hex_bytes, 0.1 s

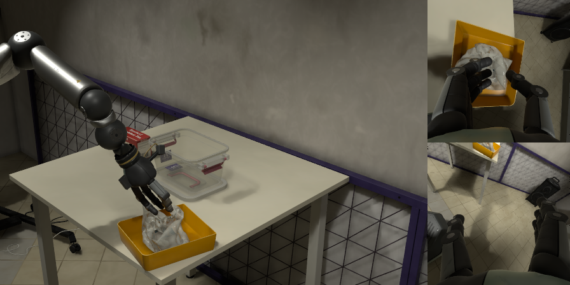R -599 650 693, 71 46 53, 70 -41 -58, 126, tips 0 -75 145, 23 74 147, 0 74 147, -23 74 147. L -130 719 1282, 51 86 5, 55 -28 -78, 25, tips 0 22 145, 23 -21 147, 0 -21 147, -23 -21 146. Camera 1591, 0 39 92, 100 0 0

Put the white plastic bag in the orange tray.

80080080080080080000080080080080080080080080080080080080085082F70E800800800BF48008308008007D28008007DE8008007D2800
